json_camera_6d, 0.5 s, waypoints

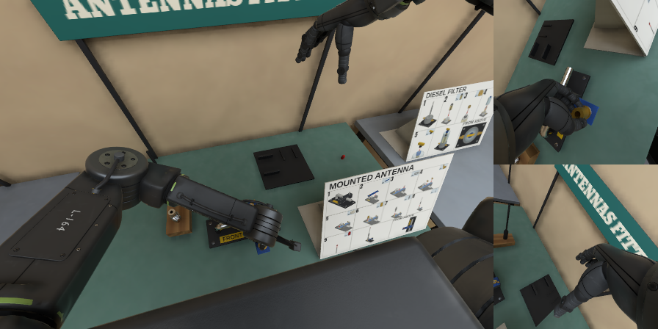R 141 -187 363, -1 58 82, -63 -64 45, 81, tips 13 -10 103, 18 89 104, 3 90 105, -11 90 102, -24 88 86. L 48 229 561, -11 85 52, -21 49 -85, 17, tips 12 -23 104, 20 -52 105, 4 -52 104, -8 -35 48, -18 -35 43. Base. Head -14 55. Camera 710, 0 -57 -82
{"right": {"position": [0.141, -0.187, 0.363], "rotation": [-0.777, 0.512, -0.366, -0.629, -0.637, 0.445], "gripper": 0.081, "thumb": [0.013, -0.010, 0.103], "index": [0.018, 0.089, 0.104], "middle": [0.003, 0.090, 0.105], "ring": [-0.011, 0.090, 0.102], "little": [-0.024, 0.088, 0.086]}, "left": {"position": [0.048, 0.229, 0.561], "rotation": [0.971, 0.201, -0.130, -0.215, 0.489, -0.845], "gripper": 0.017, "thumb": [0.012, -0.023, 0.104], "index": [0.020, -0.052, 0.105], "middle": [0.004, -0.052, 0.104], "ring": [-0.008, -0.035, 0.048], "little": [-0.018, -0.035, 0.043]}, "base": [0.000, 0.000, 0.000], "head": [-0.243, 0.958]}

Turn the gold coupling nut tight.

{"right": {"position": [0.142, -0.187, 0.364], "rotation": [-0.777, 0.511, -0.367, -0.629, -0.638, 0.444], "gripper": 0.081, "thumb": [0.013, -0.010, 0.103], "index": [0.018, 0.089, 0.104], "middle": [0.003, 0.090, 0.105], "ring": [-0.011, 0.090, 0.102], "little": [-0.024, 0.088, 0.086]}, "left": {"position": [0.051, 0.232, 0.559], "rotation": [0.038, 0.819, -0.573, -0.906, -0.214, -0.366], "gripper": 0.002, "thumb": [0.014, -0.047, 0.095], "index": [0.018, -0.042, 0.101], "middle": [0.005, -0.043, 0.100], "ring": [-0.009, -0.036, 0.047], "little": [-0.018, -0.035, 0.043]}, "base": [0.000, 0.000, 0.000], "head": [-0.242, 0.958]}
